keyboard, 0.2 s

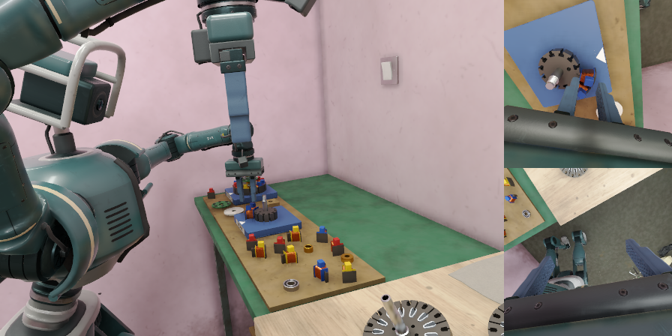R -19 55 470, 0 100 0, 3 0 -100, 110. L -48 359 1137, 0 100 1, -98 0 22, 27. Base. Camera 465, -2 23 97, 100 10 0

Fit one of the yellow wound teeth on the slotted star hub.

L> d14 r10 s34 q4
